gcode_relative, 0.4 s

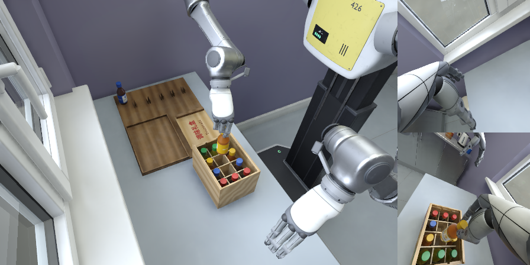R 529 37 274, 1 0 -100, 40 92 1, 8, tips 16 33 134, 18 68 136, 7 48 68, -11 47 60. L 566 412 332, 0 0 -100, -98 -17 0, 104, tips 9 10 133, 25 -112 135, 7 -113 135, -11 -113 131. Base. Camera 867 538 964, -28 -58 -76, -90 43 0

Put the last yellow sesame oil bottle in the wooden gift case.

T1 G91 G1 X0.1 Y-1.0 Z-40.8 A0.5 B-0.2 C0.0 S0.0
